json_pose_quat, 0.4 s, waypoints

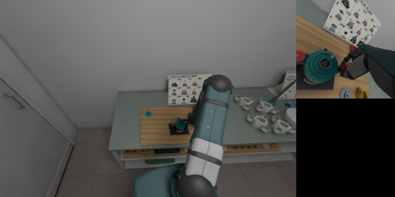R 499 -258 871, 0 0 -100, 85 -53 0, 9, tips 8 30 125, 21 63 125, 7 45 69. Camera 19 158 1739, 67 -12 -73, -18 -98 0
{"arm": {"position": [0.499, -0.258, 0.871], "rotation": [0.001, 0.875, 0.484, 0.000], "gripper": 0.009, "thumb": [0.008, 0.030, 0.125], "index": [0.021, 0.063, 0.125], "middle": [0.007, 0.045, 0.069]}}

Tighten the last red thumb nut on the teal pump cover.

{"arm": {"position": [0.498, -0.258, 0.871], "gripper": 0.000, "thumb": [0.017, 0.028, 0.124], "index": [0.015, 0.066, 0.125]}}
